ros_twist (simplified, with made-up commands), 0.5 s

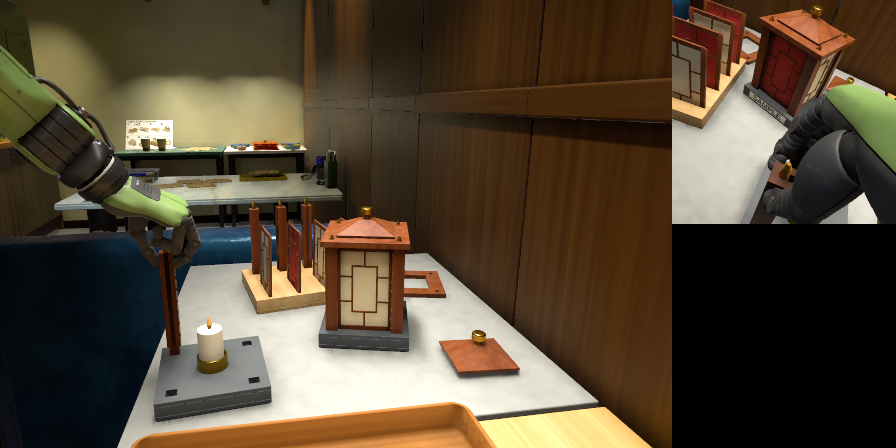R 403 -265 184, -3 29 -96, 99 13 1, 14, tips 16 32 124, 24 61 125, 6 61 125, -10 43 56. Base. Camera 553 -959 402, 14 96 -25, 99 -15 0

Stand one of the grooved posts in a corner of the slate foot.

twist: {linear: {x: 0.000, y: 0.001, z: -0.009}, angular: {x: 0.00, y: 0.00, z: 0.00}}
gripper: {position: 0.000}
thumb: {thumb_x: 0.000, thumb_y: 0.000, thumb_z: 0.000}
index: {index_x: 0.000, index_y: 0.000, index_z: 0.000}
middle: {middle_x: 0.000, middle_y: 0.000, middle_z: 0.000}
ring: {ring_x: 0.000, ring_y: 0.000, ring_z: 0.000}
cmd_vel: {linear: {x: 0.000, y: 0.000}, angular: {z: 0.000}}
